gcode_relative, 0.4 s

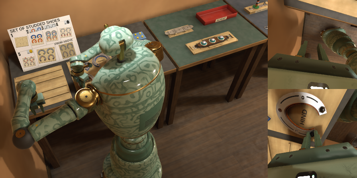R 396 73 36, 1 0 -100, -99 -17 -1, 14. L 343 400 126, 0 0 -100, -38 -93 1, 35. Base. Camera -628 595 1303, 46 -45 -77, -70 -71 -1

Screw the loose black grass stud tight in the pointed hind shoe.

T1 G91 G1 X-0.8 Y-0.7 Z-0.1 A0.0 B0.0 C0.0 S28.5
